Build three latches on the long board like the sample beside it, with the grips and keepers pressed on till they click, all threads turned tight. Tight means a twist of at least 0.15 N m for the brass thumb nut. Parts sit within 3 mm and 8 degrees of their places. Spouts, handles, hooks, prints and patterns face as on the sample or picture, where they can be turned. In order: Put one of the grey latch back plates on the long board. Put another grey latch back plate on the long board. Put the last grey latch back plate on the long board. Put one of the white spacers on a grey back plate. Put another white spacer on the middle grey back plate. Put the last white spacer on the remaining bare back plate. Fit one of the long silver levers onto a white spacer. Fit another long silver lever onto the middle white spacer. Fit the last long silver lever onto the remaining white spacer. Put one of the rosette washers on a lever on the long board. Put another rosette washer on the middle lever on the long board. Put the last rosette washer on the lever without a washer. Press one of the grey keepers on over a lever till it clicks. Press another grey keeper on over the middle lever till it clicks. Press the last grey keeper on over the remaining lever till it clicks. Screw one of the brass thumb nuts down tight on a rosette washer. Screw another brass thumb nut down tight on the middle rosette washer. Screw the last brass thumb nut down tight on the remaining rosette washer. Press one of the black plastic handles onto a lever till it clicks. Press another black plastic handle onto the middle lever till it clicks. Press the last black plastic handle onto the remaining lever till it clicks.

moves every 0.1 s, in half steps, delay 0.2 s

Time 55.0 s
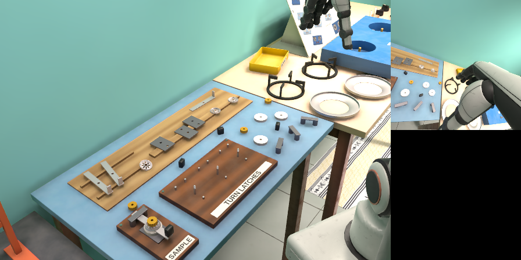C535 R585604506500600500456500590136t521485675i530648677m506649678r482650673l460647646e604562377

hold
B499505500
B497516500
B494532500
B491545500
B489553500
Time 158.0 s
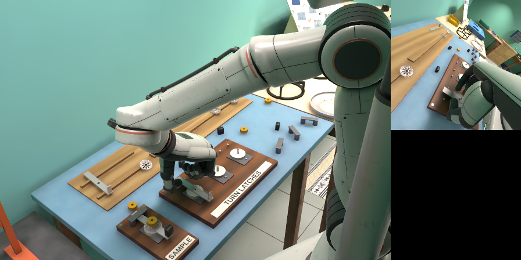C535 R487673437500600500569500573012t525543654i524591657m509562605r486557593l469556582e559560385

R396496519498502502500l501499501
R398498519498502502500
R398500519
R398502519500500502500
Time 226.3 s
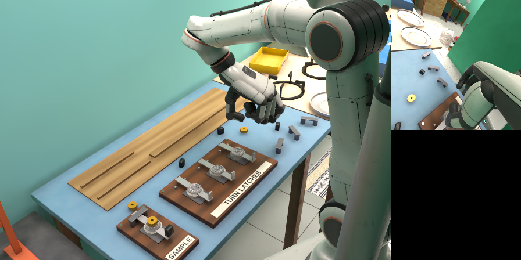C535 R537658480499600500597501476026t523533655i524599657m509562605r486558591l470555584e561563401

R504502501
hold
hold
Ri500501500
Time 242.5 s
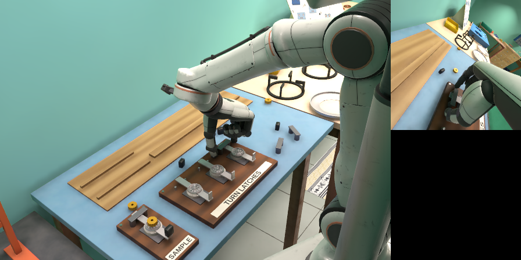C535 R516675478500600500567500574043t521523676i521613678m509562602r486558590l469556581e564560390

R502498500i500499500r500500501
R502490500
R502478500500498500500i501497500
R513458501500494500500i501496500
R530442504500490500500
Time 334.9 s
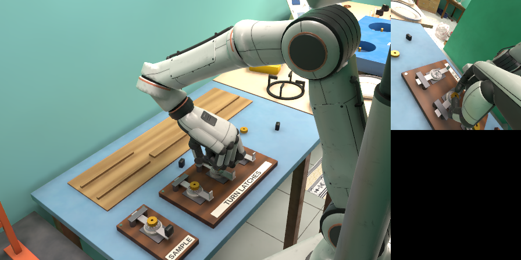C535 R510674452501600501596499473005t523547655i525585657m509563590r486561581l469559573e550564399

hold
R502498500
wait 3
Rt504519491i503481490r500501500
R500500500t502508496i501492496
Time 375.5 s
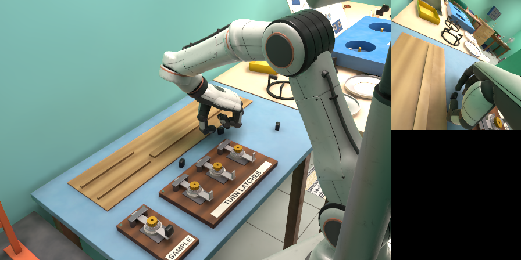C535 R515682504500600500592500539015t524541655i525593657m509562606r486557594l470556585e546572416

R502506500
R502506500
hold
hold
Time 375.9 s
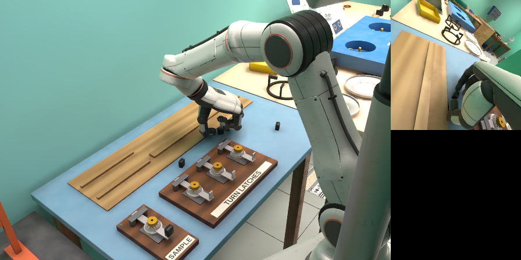C535 R515684504500600500592500539015t524541655i525593657m509562606r486557594l470556585e545572416

R502498500
Rt500505500i500494500
hold
Ri500494499
Rt500502500i501494499
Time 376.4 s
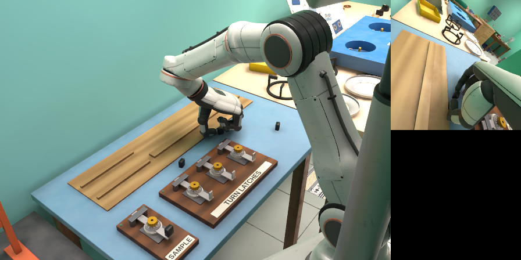C535 R515684505500600500592500539011t524544655i525589657m509562606r486557594l470556585e545572417

Rt500502500
Rt500498500i500499500
Rt500501499i500498499m500500499r500500499l500500499
Rt501504498i501496498m500500496r500500496l501500496
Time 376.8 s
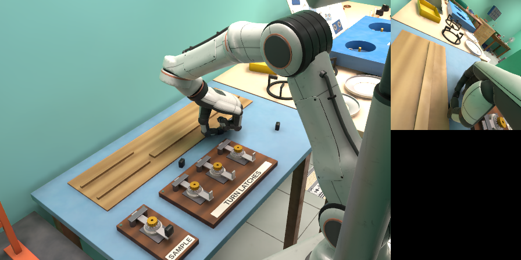C535 R515684505500600500592500539006t524546655i526585657m509561605r486557594l470556585e545572417

Rt501507497i501494497m500499495
Rm500500495r500500496l501501496
Rt501507498i501493497m500500495r500500496l501501496
Rm500500496r500500496
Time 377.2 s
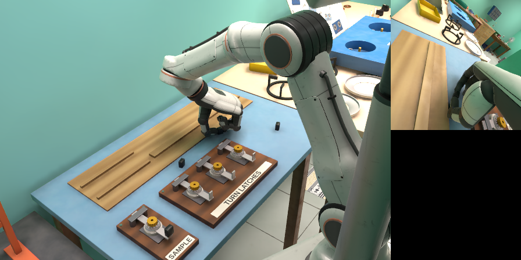C535 R515684505500600500592500539004t525547654i526584656m509561601r486557590l470556581e545572417

Rm500500496r500501496l500501497
Rm500500496r499501496l500501497
Rm500500496r499501496l500501497
R502496498m500501496r499501496l500501497
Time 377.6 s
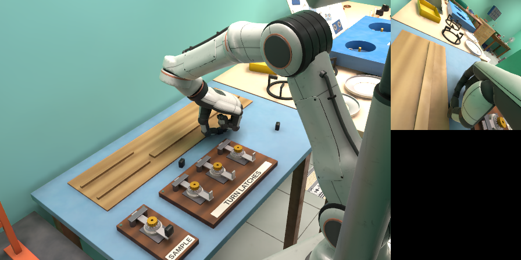C535 R515684505500600500592500539004t525547654i526583656m509561595r486557585l470557576e545572417

R502490498
R503476497500498502500m500502498r500502498l500501498
R505452493500494502500
R510436481500490500500
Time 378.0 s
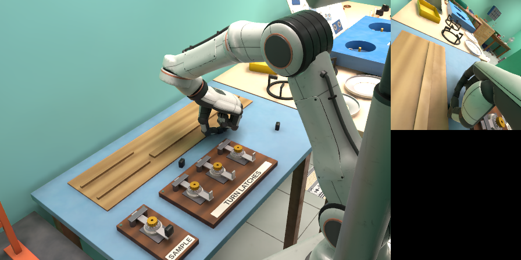C535 R515683504500600500592500539004t525547654i526583656m509562591r486558581l469559573e545572416

R520430461500486500500m500501499r499502499
R530438440500484500500
R538452424500480500500
R541474417500480498500
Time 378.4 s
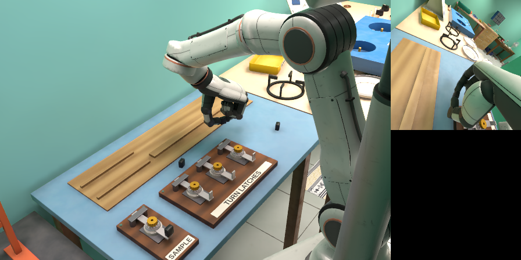C535 R518670499499600500589500547005t525547654i526583656m509564589r486561580l469559572e552567408

R544488412500480498500
R544496414500478500500
R544502414498478500500
R539506419498480498500
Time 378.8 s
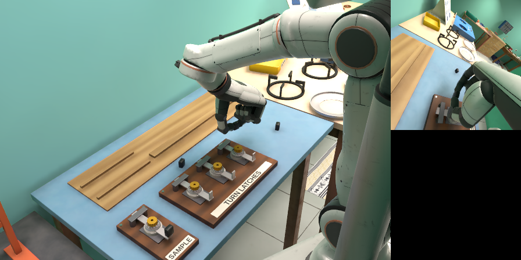C535 R526665480500600501580500560005t525547654i526583656m509564589r485561579l469559572e566560389

R534510431498484498500
R526512449498488500500
R516514470498492500500
R507512486
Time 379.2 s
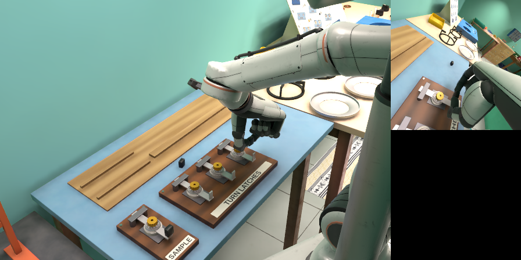C535 R534667464499600501571500571005t525547654i526583656m509564589r485561579l469559572e582559373

R503506495498500498500
hold
hold
hold
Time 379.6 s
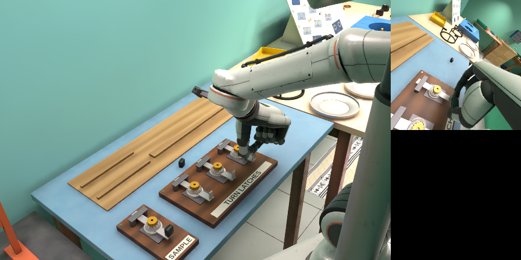C535 R536669461499600501569500573005t525547654i526583656m509564589r485561579l469559572e586560370

R500502502
R501506504500498500500
R501506504500496500500
R502504502
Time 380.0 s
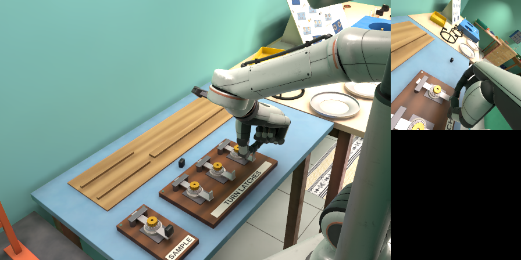C535 R536669461500600500569500573005t525547654i526583656m509564589r485561579l469559572e586560370

hold
R502502500
R500504500
R500504500
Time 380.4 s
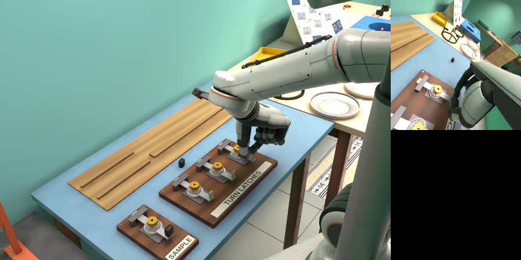C535 R536670462500600500568500574005t525547654i526583656m509564589r485561579l469559572e585560370

R502504500
R502504500
R500506500
R500508502
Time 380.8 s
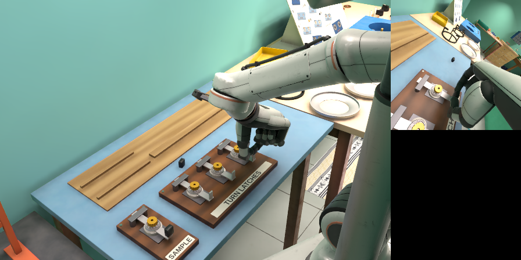C535 R536671462500600500568500574005t525547654i526583656m509564589r485561579l469559572e585560371

R502510502
R502510502
R502510502
R500508502
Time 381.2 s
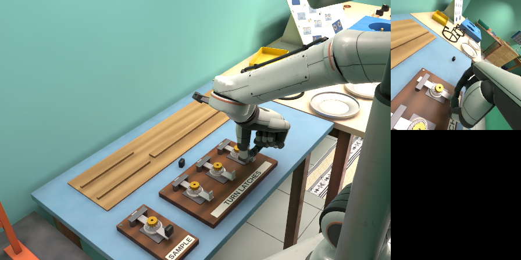C535 R536673462500600500568500574005t525547654i526583656m509564589r485561579l469559572e584560371

R500506502
hold
R502500500
hold
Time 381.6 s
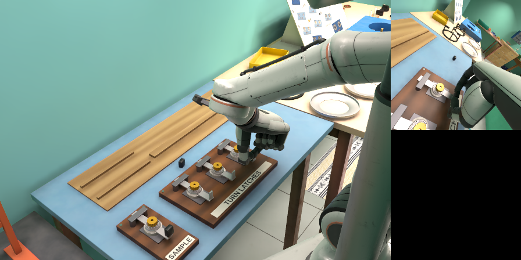C535 R536674462500600500568500574005t525547654i526583656m509564589r485561579l469559572e583559372

R500500502
hold
hold
hold
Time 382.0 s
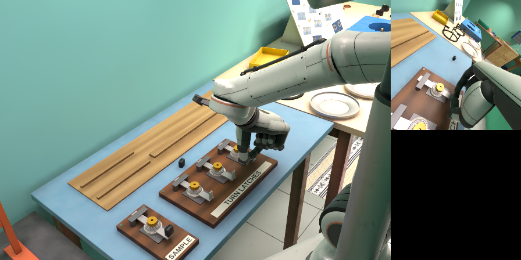C535 R536674462500600500568500574005t525547654i526583656m509564589r485561579l469559572e584559372

Rt501510496i501490496m500499501r500500501l501500501
Rt502516493i503485492
R502502502t502518492i503484491
R502506502500502500500i503483491r500500499
R502510502m500501499
R500512500500502500500t503519492l500500499
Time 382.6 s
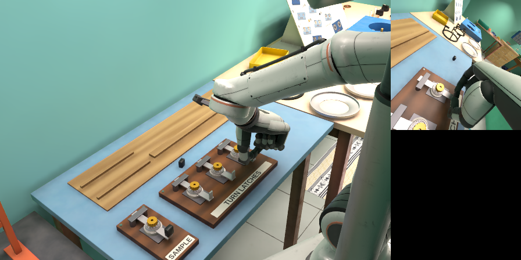C535 R536674462499600500568500574005t525547654i526583656m509563590r485561581l469559573e584559372

R500514502r500501499
R500518502498502500500
R500520502
R500524500498502500500
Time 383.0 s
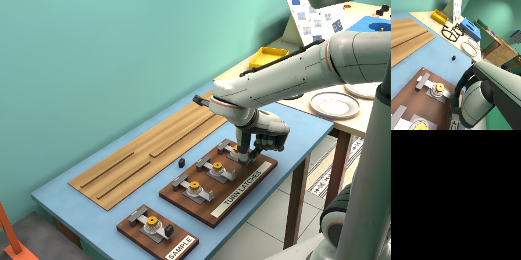C535 R536675462499600501569500573005t524547654i526583656m509564589r486561580l469559572e583559373

R500500502500500500500
hold
hold
hold
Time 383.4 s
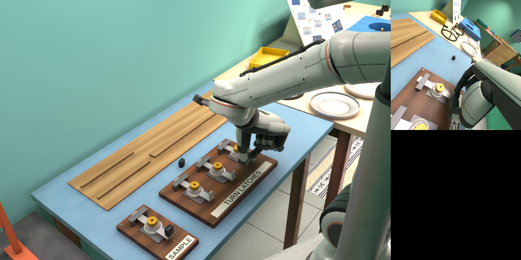C535 R536674462499600501569500572005t524547654i526583656m509564589r486561579l469559572e583559372

hold
hold
R500500500500500500500
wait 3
R500500500500500500500
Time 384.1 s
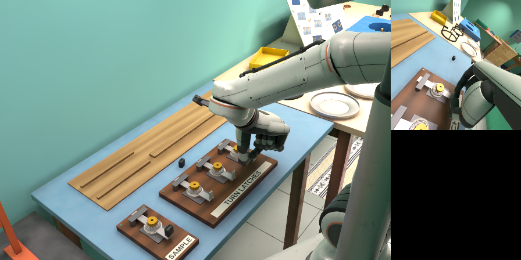C535 R536674462499600502569499573005t524547654i525583656m509564589r486561579l469559572e583559372

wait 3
Rt502515494i503484492
R502500502498502500500t501507498i501493497
R502502502496502501500t500499500i500501500
Rt500499500
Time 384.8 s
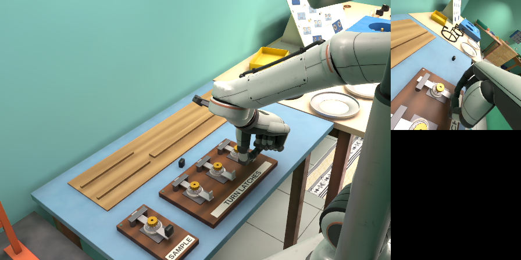C535 R536674462499600502569499573005t524547654i525583657m509564589r486561579l469559572e584559372

Rt500498500i499502500
Ri500502500
Rt500496500i499505500m500500501r500500501l500500501
Rt500495500i499506500m500499507r500500504l500499502
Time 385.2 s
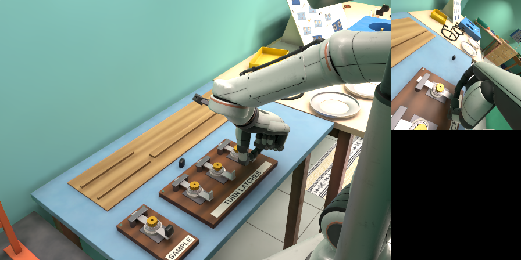C535 R536674462499600501569500572008t524545654i525585657m509564589r486561579l469559572e583559372

Rm500499508r500497508l501497507
Rt501500500m500500508r500498505l501498505
Rm500499508r500498507l501498507
Rm500500503r500498507l501499506
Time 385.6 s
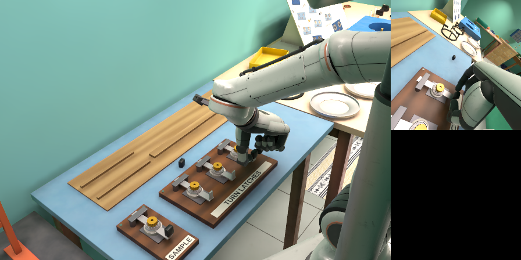C535 R536675462499600500569500572016t524540654i524591657m509563596r486559586l469557577e583559373

Rm500500503r500498505l501499505
Rm500500503r500500503
R500498500m500499504r500500501
R500490500
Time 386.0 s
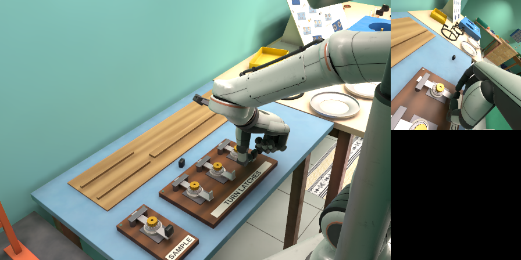C535 R536675462499600500569500572014t525542654i524591657m509563602r486557593l470555584e583559373

R502478502
R509462514500496498500
R520450533500492498500t500499501i500501500
R532460559498486500500
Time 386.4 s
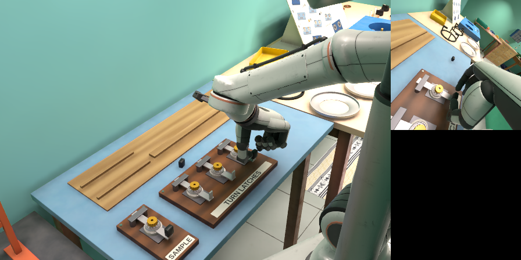C535 R536671462499600500569500572014t525542654i524591657m509562605r486557594l470555584e584560372

R542478579500482500500
R548492588500480500500
R551498591502478500500
R549502591504478499500
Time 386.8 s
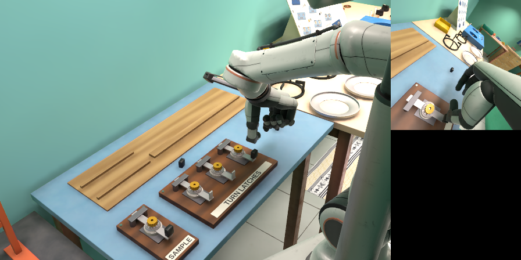C535 R543664476499600499560501580015t524540655i524592657m509562605r486557594l470555584e583560369

R549508591503478497500
R549520590503480497500
R547532584504480499500
R537544564504484499500
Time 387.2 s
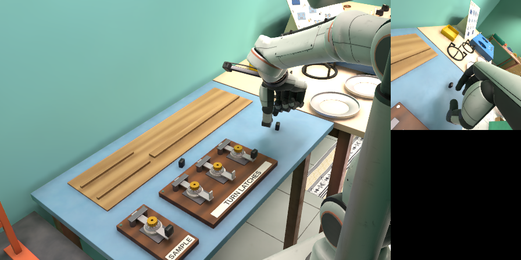C535 R554665496500600498546502589015t524541655i524592657m509562605r486557594l470555584e577559375

R523550540504488499500
R511544520504492499500
R504532507
R502516500
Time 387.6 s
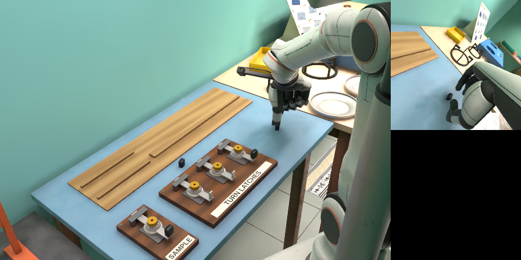C535 R560675508500600498536502593015t524541655i524592657m509562605r486557594l470555584e573559388

R502506498502500500500
hold
hold
hold
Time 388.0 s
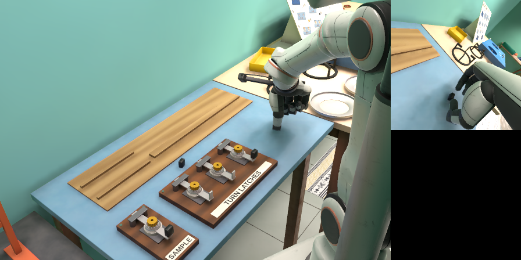C535 R561678508500600499535501594015t524541655i524592657m509562605r486557594l470555584e573559390

R498500500502498502500
R494502501502496502500
R496504501502496500500
R498506500
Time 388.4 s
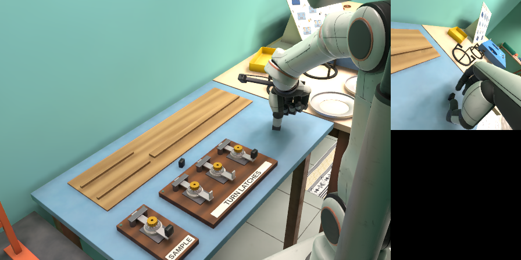C535 R560679509500600500534500594015t524541655i524592657m509562605r486557594l470555584e573559390

R500508500
R502510498
R502510498
R502508500
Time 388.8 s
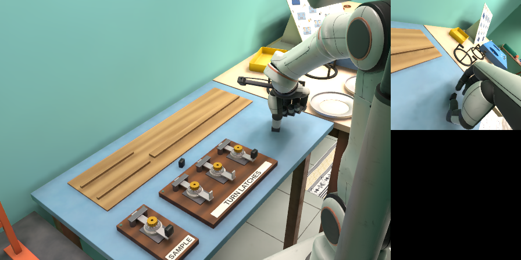C535 R560680509500600500533500594015t524541655i524592657m509562605r486557594l470555584e573559391

R500508500
R500510498
R500510498
R502508500
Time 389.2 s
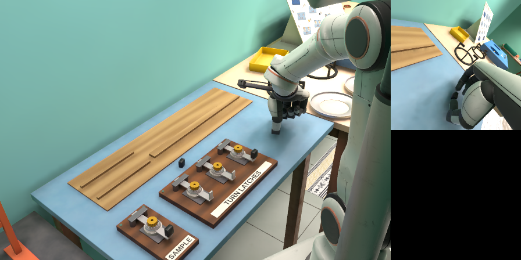C535 R560682509500600500533500594015t524541655i524592657m509562605r486557594l470555584e573560392

R502506500
hold
hold
hold
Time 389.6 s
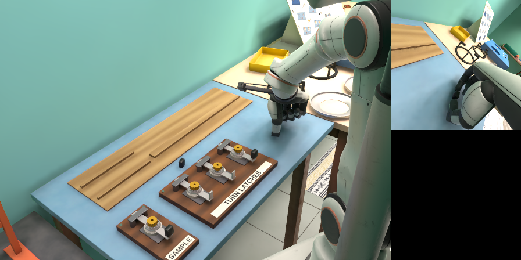C535 R560684509500600500533500594015t524541655i524592657m509562605r486557594l470555584e572560393

Rt500505500i501495500
Rt500506500
Ri501495500
Ri500495500
Rt500502500i500495500
Rt500498500i500498500
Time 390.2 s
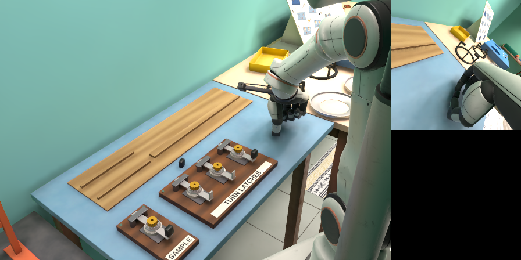C535 R560684509500600500533500594008t525546655i525588657m509562605r486557594l470555584e572560393

Rt500500498i500498498m500500499
Rt501504497i501495497m500500496r500500496l501501497
Rt501507497i501494497m500500495l501501496
Rm500500495r500500496
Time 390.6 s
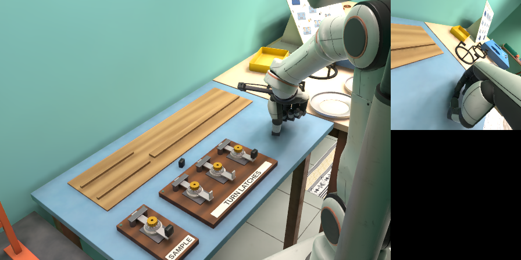C535 R560684509500600500533500594007t524545655i525584657m509562605r486557594l470555584e572560393

Rt500507498i501494498m500500495r500500496l501501496
Rm500500496r500500496
Ri501493497m500500496r500501496l500501497
Rt501507498m500500496r500501496l500501497
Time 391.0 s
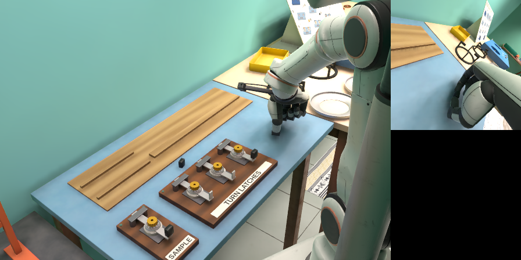C535 R560684509500600500533500594004t525547654i526583656m509562598r486557588l470557579e572560393

Rm500500496r499501496l500501497
R500496500m500501496r499501496l500501497
R500490500
R499476496m500502498r500502498l500501498
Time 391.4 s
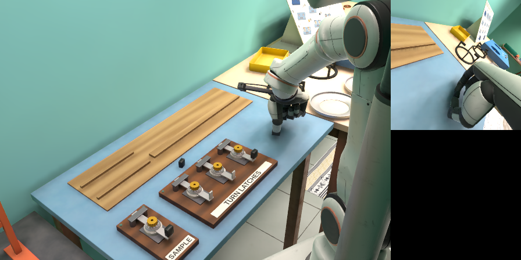C535 R560684509500600500533500594004t524547654i525583656m509562593r486558583l470558575e572560393

R495452489500504502500
R486432474500508502500
R471430453500510500500r499502499
R458438433498512498500
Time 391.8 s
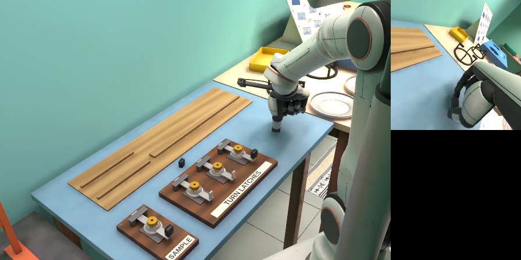C535 R559679508500600500534500594005t524547654i525583656m509564590r486560580l469559572e573559389

R453456420498514500500
R448472413498514500500
R447486411496514501500
R445492412496516501500
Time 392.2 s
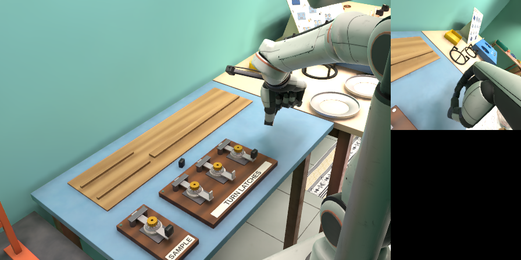C535 R552666495500600502543499590005t524547654i525583656m509564589r485561579l469559572e577559375

R445498410496516501500
R445500410496514501500
R445502410494514501500
R445504410494514501500
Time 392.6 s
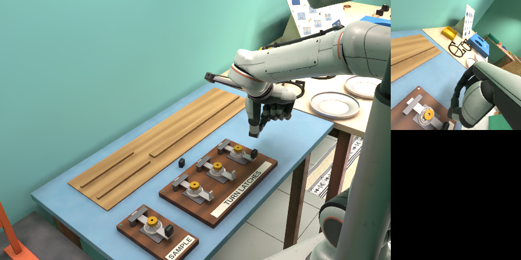C535 R540664476500600502553498585005t524547654i525583656m509564589r485561579l469559572e584560367

R445508410494514501500
R451510417496514501500
R457514428496512501500
R467516444494510501500
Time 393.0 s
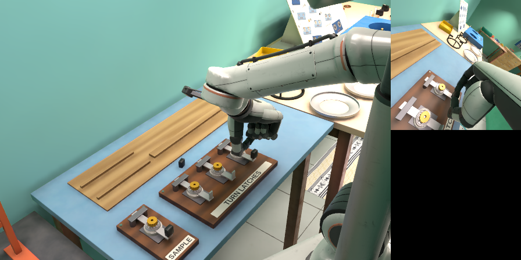C535 R528664457500600502562498578005t524547654i525583656m509564589r485561579l469559572e589560370

R480516467494506501500
R490514484
hold
hold
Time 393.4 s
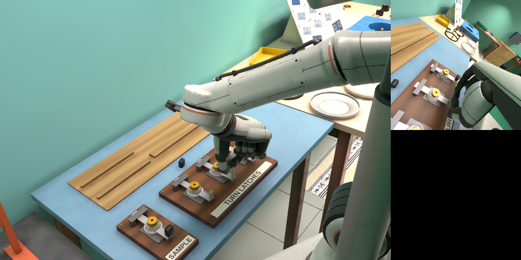C535 R521667444500600501568499574005t524547654i525583656m509564589r485561579l469559572e587560374

hold
R500500500
hold
R500504500
